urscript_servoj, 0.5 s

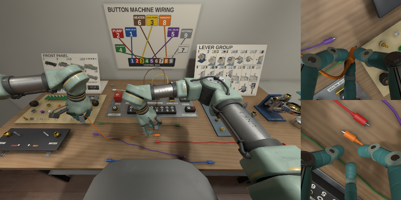R joints 88 5 -95 101 -137 128 138, 416 -9 65, 1 -30 -96, -3 95 -30, 24, tips 0 -20 147, 17 10 147, -17 10 147. L joints 105 55 -104 120 -134 123 111, 424 333 129, 0 29 -96, 0 96 29, 9, tips 0 13 144, 9 -7 145, -10 -8 145. Torso joints 307. Base. Head 0 42. Camera 109 2 547, 73 0 -68, 0 -100 0
servoj([1.5409, 0.0896, -1.6577, 1.7544, -2.3993, 2.2386, 2.4103]) # right
rq_move(212) # right
set_thumb([0.000, -0.020, 0.147]) # right
set_index([0.017, 0.010, 0.147]) # right
set_middle([-0.017, 0.010, 0.147]) # right
servoj([1.8305, 0.9516, -1.8226, 2.0893, -2.3373, 2.1417, 1.9396]) # left
rq_move(239) # left
set_thumb([0.000, 0.013, 0.144]) # left
set_index([0.009, -0.007, 0.145]) # left
set_middle([-0.010, -0.008, 0.145]) # left
set_torso([0.307])
set_base([0.000, 0.000, 0.0000])
set_head([0.0013, 0.7409])

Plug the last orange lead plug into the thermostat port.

servoj([1.4695, 0.1202, -1.6971, 1.8059, -2.4579, 2.1829, 2.4424]) # right
rq_move(213) # right
set_index([0.017, 0.010, 0.146]) # right
rq_move(255) # left
set_thumb([-0.001, 0.009, 0.142]) # left
set_index([-0.006, -0.002, 0.135]) # left
set_middle([0.007, -0.003, 0.136]) # left
